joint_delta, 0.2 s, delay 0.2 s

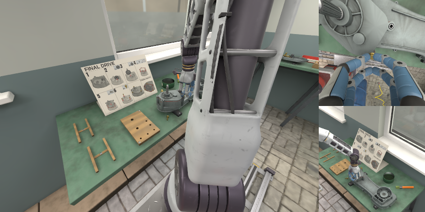R joints 44 15 116 -6 52 36, 618 -325 127, -9 -3 -100, 25 -97 1, 5, tips 18 -10 146, 18 11 145, -18 6 143, -18 -4 143. Torso joints 328. Base. Head -39 40. Camera 303 136 490, 59 -48 -64, -63 -77 0

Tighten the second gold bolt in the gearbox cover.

R505506493548529988495t500515493i500479490m500484492r500516492 B500500500
